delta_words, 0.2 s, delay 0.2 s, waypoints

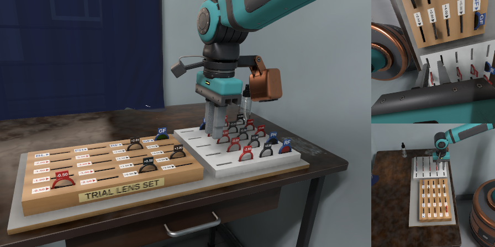R 71 232 581, 0 100 0, -41 0 91, 22. Camera 338, 2 35 94, 100 -4 0

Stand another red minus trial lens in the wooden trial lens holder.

R right 76 down 11 away 11 tipaway 1 ccw 1
